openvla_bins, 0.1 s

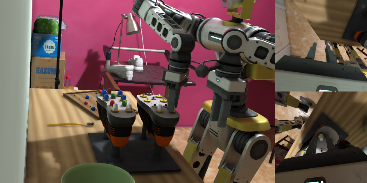R 116 45 1149, -13 95 28, -40 21 -89, 30. L 211 74 908, -12 95 29, -26 -31 92, 30. Base. Camera 1350, 12 -95 -28

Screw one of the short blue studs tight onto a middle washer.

126 114 134 129 120 125 69 128 128 128 128 128 128 71 128 128 128
